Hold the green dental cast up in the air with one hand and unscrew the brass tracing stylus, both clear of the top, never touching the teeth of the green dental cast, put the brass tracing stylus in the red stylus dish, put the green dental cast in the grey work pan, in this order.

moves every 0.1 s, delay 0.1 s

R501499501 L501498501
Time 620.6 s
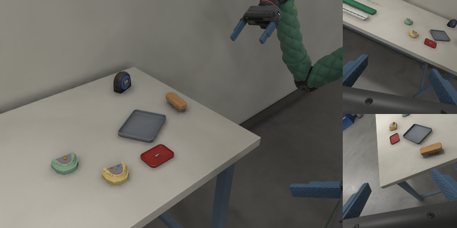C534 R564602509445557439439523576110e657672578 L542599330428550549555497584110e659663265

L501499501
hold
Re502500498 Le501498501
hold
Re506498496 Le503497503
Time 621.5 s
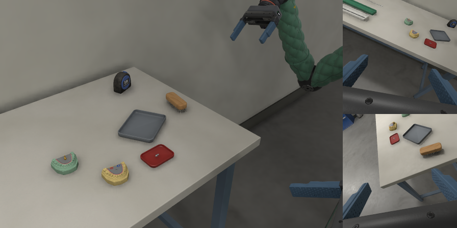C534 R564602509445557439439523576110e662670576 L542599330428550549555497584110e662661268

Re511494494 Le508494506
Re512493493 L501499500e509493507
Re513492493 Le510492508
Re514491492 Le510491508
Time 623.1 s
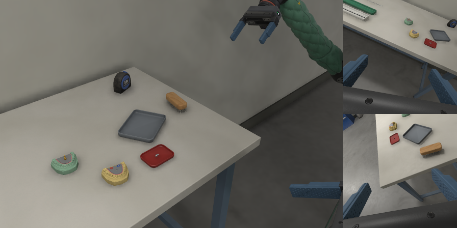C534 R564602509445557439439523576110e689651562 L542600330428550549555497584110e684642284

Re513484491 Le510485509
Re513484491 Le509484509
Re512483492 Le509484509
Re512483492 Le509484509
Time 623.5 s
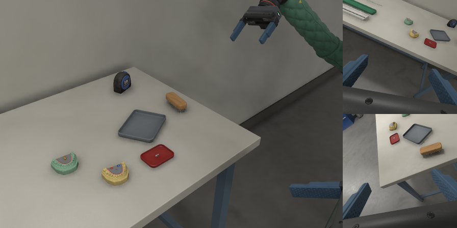C534 R564602509445557439439523576110e695643558 L542599330428550549555497584110e689636288

Re511483492 Le508484508
Re511483492 Le508484508
Re510483492 Le507484508
Re509483492 Le507484508
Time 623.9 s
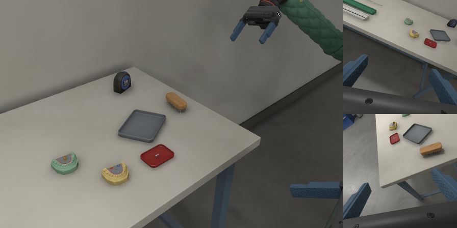C534 R564602509445557439439523576110e700636554 L542600330428550549555497584110e693629292

Re509482492 Le507483508
R501498500e509481492 Le507482508
Re508483493 Le506484507
Re507486494 Le504486506
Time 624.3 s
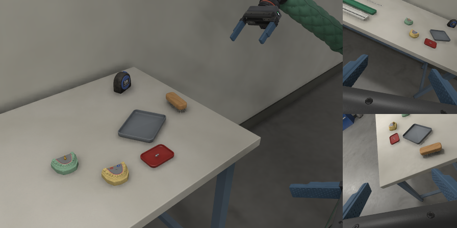C534 R564602509445557439439523576110e705628551 L542600330428550549555497584110e697621296

Re505488495 L501498500e503489504
Re503490497 Le502490504
Re502491497 Le501492503
Re502493497 Le501493503
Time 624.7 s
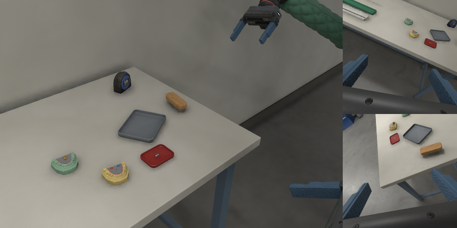C534 R564602509445557439439523576110e707623549 L542600330428550549555497584110e699617297

hold
R501498501e501495499 Le500495502
Re500495499 L501497500
hold
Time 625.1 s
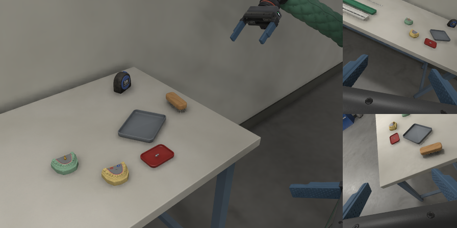C534 R564602509445557439439523576110e709621548 L542599330428550549555497584110e700614298

hold
hold
L501498501
hold
hold
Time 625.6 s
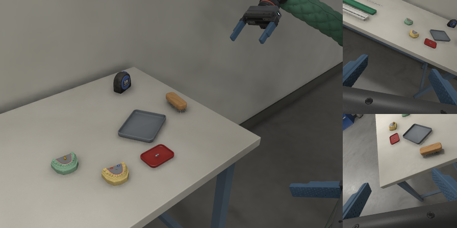C534 R564602509445557439439523576110e709621548 L542599330428550549555497584110e700614298

R487501491500500501500 L500498501500501505500
R472504481500500502500 L499498502500503510500
R462507474500500503500 L498499503501503513500
R460507472501501503500e460513479 L497499503502501514500
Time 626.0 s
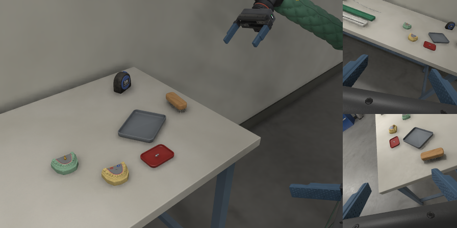C534 R554604502444556439439522576110e699624545 L541599331424541551557503582110e702615302

R458507471501501503500e458513476 L497498504502500515500
R458507471501501503500e458510476 L498497504503500515500
R458507471501501503500e459508476 L498497504504500515500
R458507471500501503500e460507476 L498497505504500515500
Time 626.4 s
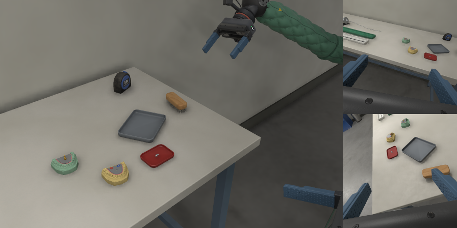C534 R534608489441554440439518577110e681629534 L539599332418521553556512582110e706619312

R459507472500501503500e461506476 L497496505505499514500
R458507472501501503500e461504475 L497496505506499513500
R458507472501501503500e461502475 L497496505506498513500
R458507472501501503500e463500475 L497496505506497512500
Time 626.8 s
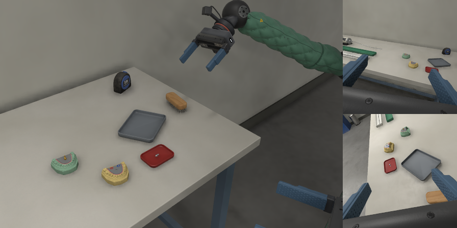C534 R513612475438552441439515578110e665630524 L537598334414498551550516585110e706625326

R458507472500501503500e463499474 L497495505508497511500
R458506471500501503500e463498474 L497494505509497510500
R459507472501501503500e464497475 L497494505509496509500
R458507472501501503500e464495475 L496494505509496508500
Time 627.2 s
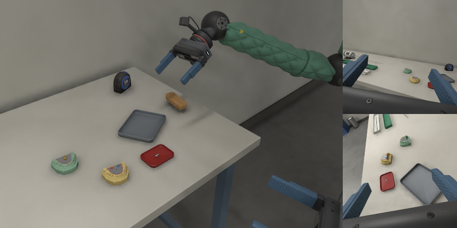C534 R497615463435550442439512578110e649630513 L535597336413481546544513589110e702631345

R459507473501501503500e464493475 L495494505510496507500
R458506471501501503500 L495492506511495506500
R458506473500501503500 L495492506511495505500
R458507472500501504500 L494492506511495504500
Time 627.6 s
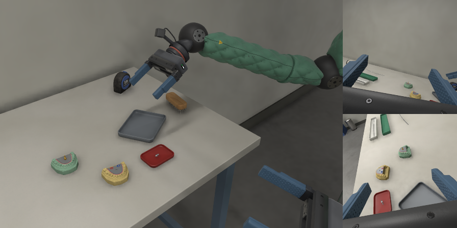C534 R478619451433548443439509579110e634626503 L533594338413467536537502593110e697634362

R459507473501501503500 L493493507512496502500
R458507472501501503500e463483473 L492492507513496501500
R459509473501502503500 L492492508513497499500
R459512472501502503500 L490492509513498498500
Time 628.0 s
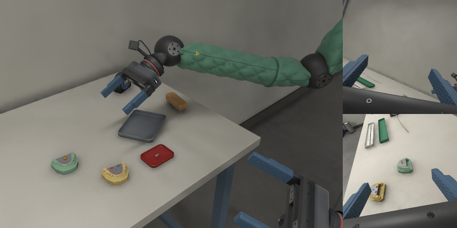C534 R457624437430545445440505580110e620620493 L528592341411460523532482593110e693635374

R460515474500501503500 L488494510512500496500
R463519476500501503500 L487496513511502495500
R468524478501501503500 L485501516507503494500
R473526482501501503500 L484505517503504493500
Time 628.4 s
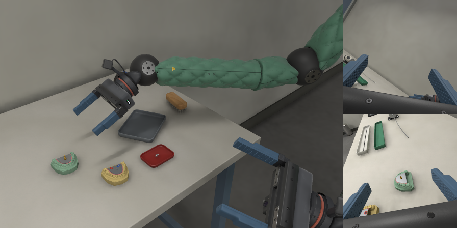C534 R441634426428543446441502580110e605611485 L521592347409464520532467589110e691635372

R481524488500501503500 L487508515499505494500
R489518493500501502500 L491508512497504497500
R497510498 L496505507497502499500
Re493494494
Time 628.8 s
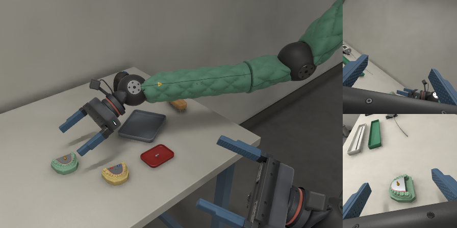C534 R436641423426541446441500581110e599606481 L517595350408469525535468588110e689636363

hold
hold
hold
hold
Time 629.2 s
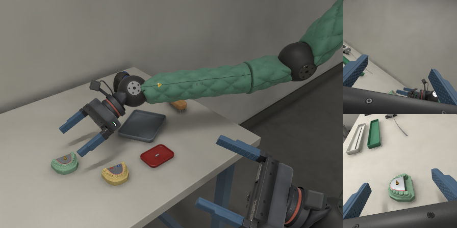C534 R436641423426541446441500581110e600606480 L517595350408469525535468588110e689636363

R501497501 L501497501
R502496501
R502496501
hold
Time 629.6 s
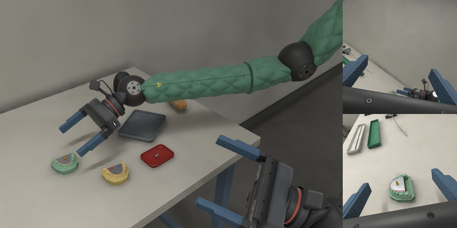C534 R436641423426541447441500581110e600606480 L517595350408469525535468588110e689636362

L502498501
hold
R500503498
R498512493500501500500
R495520490500501500469
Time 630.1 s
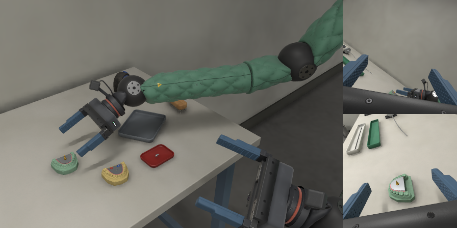C534 R436642422426541447441500581110e599605479 L517595350408469525535468588110e689635362

R494524489500501500500
R493523491
R494518493
R497510496
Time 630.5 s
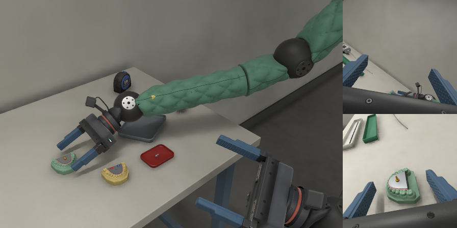C534 R432653417425541448442500582079e592598474 L517595350408469525535468588110e689635362

hold
hold
R503497501
hold
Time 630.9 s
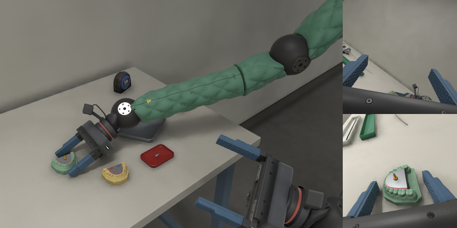C534 R431655417426541448442500582079e591597474 L517594351408469525535468588110e689635362

R502497501
hold
hold
R503496502
R504495502
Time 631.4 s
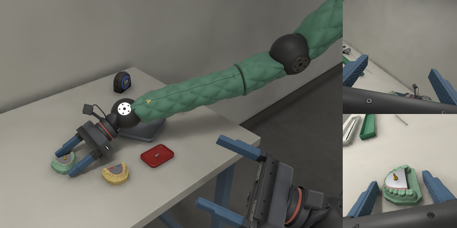C534 R431655417426541448442500582079e591597474 L517595350408469525535468588110e689635362

hold
hold
hold
R502497501500500500460
R502497501500500500460
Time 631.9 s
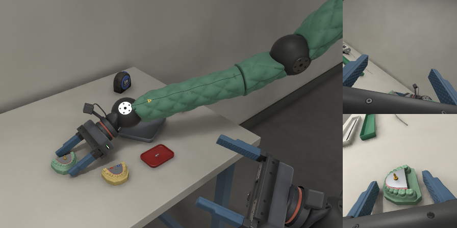C534 R431655417426541448443500582079e591598474 L517595350408469525535468588110e689635362

R503497501500500500460
R503497501500500500460
R503497501500500500490
R502497501500500500490
R502497501500500500490 Le496501492
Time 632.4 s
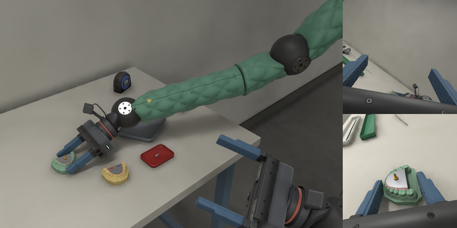C534 R431655417426542448442500582060e591597474 L517595350408469525535468588110e689635362

Le499499477
Le500497467
Le500496465
Le499496467
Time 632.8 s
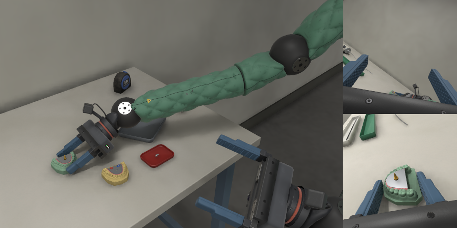C534 R431655417426542448442500582060e591597474 L517595350408469525535468588110e691634351

Le498496470
Le497496473
Le496496474
Le495496477
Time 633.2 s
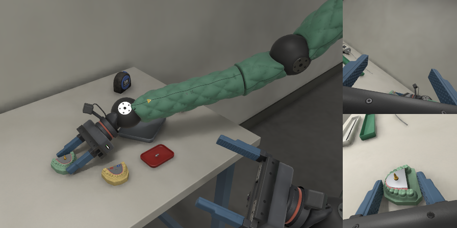C534 R431655417426541448442500582060e591598474 L517595350408469525535468588110e693632339

Le495496479
R503496501 L502498502500500500460e495495481
R503488501 L501499514497500498460
R503476501501499501500 L500501529493500495460
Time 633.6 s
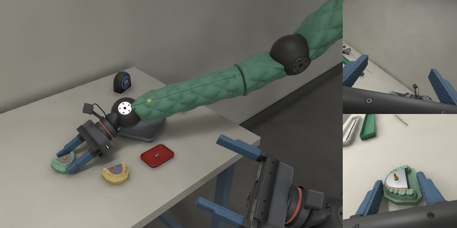C534 R431655417426542448443500582060e592598475 L517595351408470525535468588110e693630330

R504465501502494503500e499501506 L499501541490500493500
R507458501504489505500e497499511 L500502548489500492500e469477432
R513462506505486506500e500501520 L500503550488500492500e456472429
R522471514505485507500 L500504551487501491460e443468432
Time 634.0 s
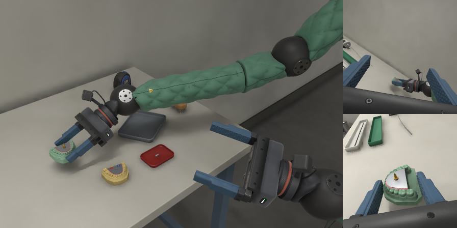C534 R434639418430541441433492573060e594601481 L516596372405485528531480593070e683621305

R532483520505484507500 L500505551487501490460e433468441
R538488524505483507500 L500504552487501490471
R540490527505483506500 L500504552487502490500
R541492528505483506500 L501504551487502489500
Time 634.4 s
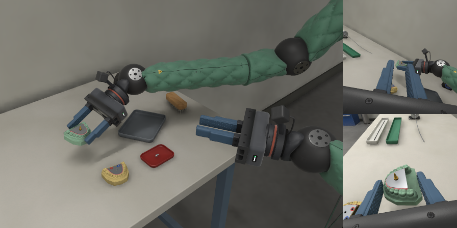C534 R446634426440540430420481557060e603609497 L516599391405502530530492595022e656611288

R543493528505483507500e517508533 L501504551487502488500
R544493528505483507500e518507532 L501504552486503488500
R543493528505483507500e515504532 L501503552487504488500e442500525
R543494529506483507500e514502533 L501503552487504488500e444503533
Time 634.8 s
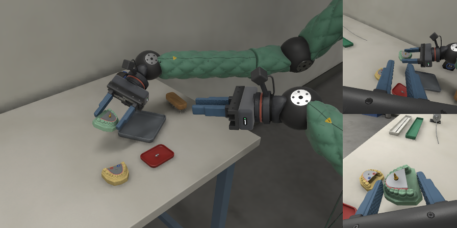C534 R464631437454541421412468535060e613613513 L515601412408524530532506594022e631608293

R542495528506483506500e513500531 L502504550487503487500e448503537
R543494529506483506500 L502503549487503487500e449502542
R542494529505483506500 L502503547487504487500e453501545
R543494529505483507500 L502503547487504487500e455501548
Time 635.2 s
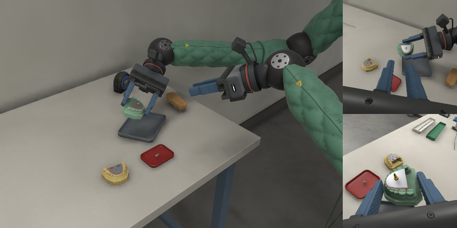C534 R482630449470545416410458510060e622614528 L515603434415545528539517591022e611610310

R541494529505484506500 L501505546488504487500e457499551
R539495527505485505500 L500507543488504487500e461497550
R533495523504487505500 L498510539487504487500e464495550
R525496517503490504500 L496512534487503487500
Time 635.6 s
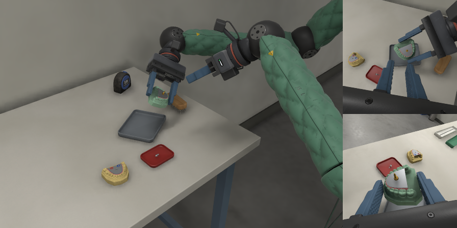C534 R498628461485550415415450486060e629612542 L515607453427565522548525584022e595609331

R516497510502494502500 L494516529488503488500
R507498504501497501500 L492518521490503489500
L491518513491503490500e479488524
R501498498 L492515506493502493500e476482511
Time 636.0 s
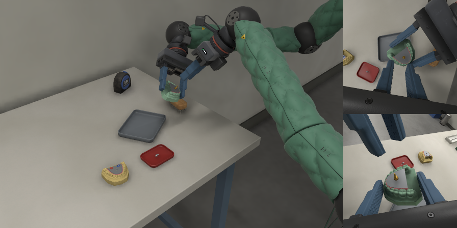C534 R504627465490552415417448478060e631611545 L512615465441580512557530577022e585605345

L495510502496501496500e480484504
R501498498
L501499499500500499500
hold
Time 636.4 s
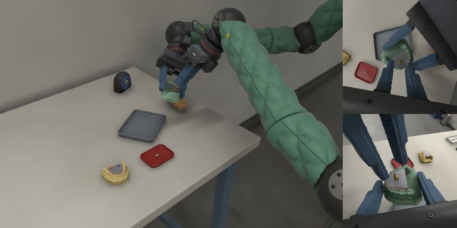C534 R503627465490552415417448478060e631612545 L509619466445583508559531574022e580601345

hold
hold
hold
R500500497 L501499497
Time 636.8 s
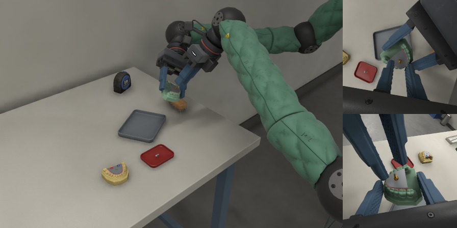C534 R504627465490552415417448478060e631611545 L510619466446584508559531574022e580601346

R500500497
R500499497
hold
L501499499
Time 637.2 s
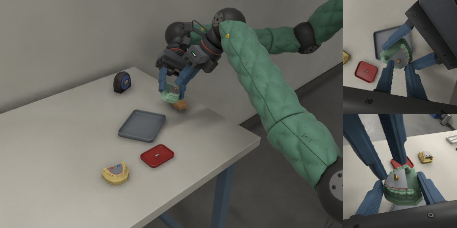C534 R503628464490552415417448478060e630612544 L510619466446583509559531574022e580601345

hold
L499500498500500500491
L497504498500500501500
L495507498
L494509499
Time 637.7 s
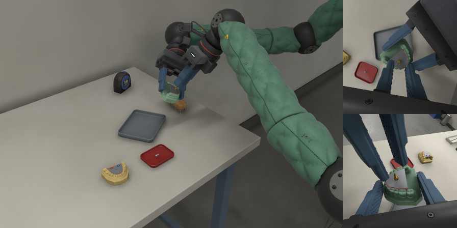C534 R503628464490552415417448478060e630612544 L508620465445583508559532574013e581602345

L495507500
L497505500
L498502499
hold
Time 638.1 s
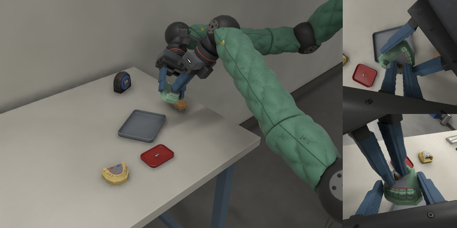C534 R503628464490552415417448478060e630612545 L506624466445583508559532574013e581602345

hold
L502498499500500501487
hold
L501499499
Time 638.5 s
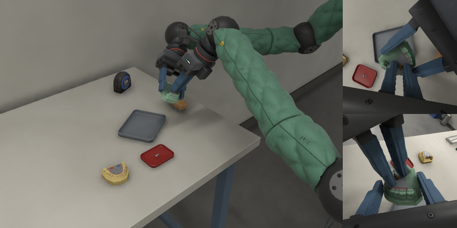C534 R503628464490552415417448478060e630612545 L506624466444583508559532574013e581602345

hold
hold
hold
L501498499505493499500
L501498499517475497500
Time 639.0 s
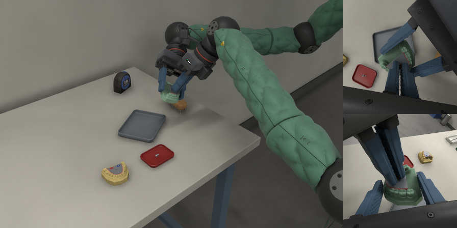C534 R503628464490552415417448478060e630612544 L506624466445583508556530577005e582603346

L501498499527460496500e536533529
L501499499530454496500
L500499499530454496500e543533540
L500499498531453496500
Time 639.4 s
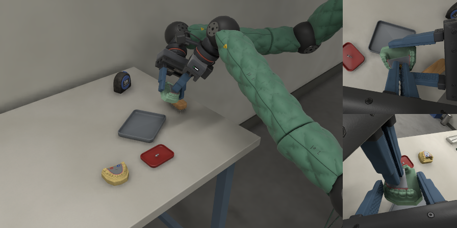C534 R503628464490552415418448478060e630611545 L506624466445583508506494600005e599617359

R501499499 L500499498531454496500
L500499498531453496500e545521553
L500498498530454496500
L500498498530454496500
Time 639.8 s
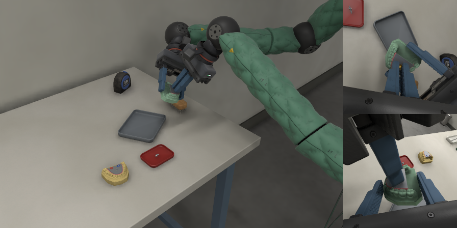C534 R503628464490552415417448478060e630611544 L506624466445583509436451560005e620627380

L500499498530454495500e532505549
L500499498529456495500e513500526
L500499497527458496500e499498507
L500499496527458496500e494498500
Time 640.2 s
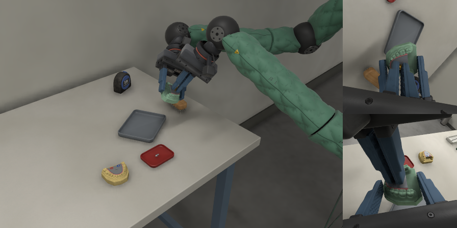C534 R503628464490552415417448478060e630612544 L506624466445583509416446493005e629629392

L501499497527458496500e493499499
L501498498528457496500e494498500
L501498499527458496500e493498499
L501498499528458496500e494498501
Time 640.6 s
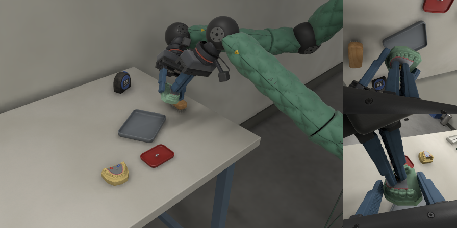C534 R503628464490552415417448478060e630612544 L506624465445583508440468427005e629629392

L501499499528458496500e493498498
L501498498527459496500e494498500
L501498498528458496500e493498498
L502498498528458496500e495498500
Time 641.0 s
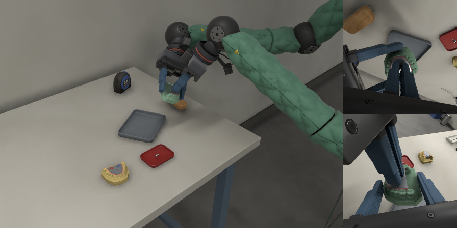C534 R503628464490552415417448478060e630612544 L506624466445583509497508400005e629629391

L502497499528458496500e494498499
L502497499528458496500e495498502
L502497499527459496500e498499505
L502497499526461496500e494498501
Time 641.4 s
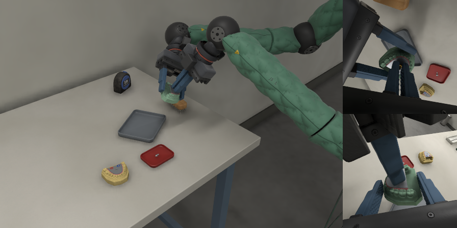C534 R503628464490552415417448478060e630612544 L506624465445583509555544429005e630629392

L502497499518474497500e492498497
L502497499506490499500
L502497499501498500500
hold
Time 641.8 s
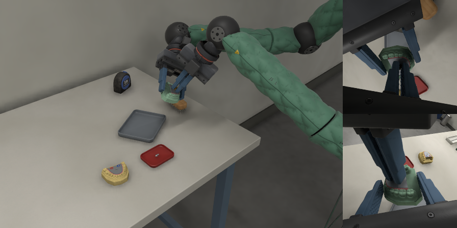C534 R503628464490552415417448478060e630612544 L506624465445583509575553461005e629629391

L502497499499501500510
L501498499499501500507
L500499499498503501500
L500499500489517502500e477496478
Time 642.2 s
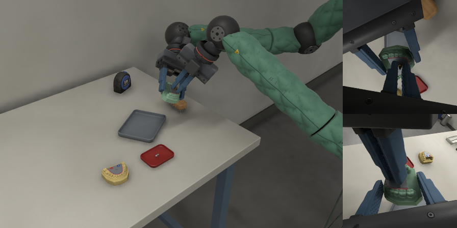C534 R503628465490552415417448478060e630612544 L506624465445583509574553459012e629629391

L501499500478534504500
L500499498471543505500
L501499498470545504500e449481451
L501498499470546504500
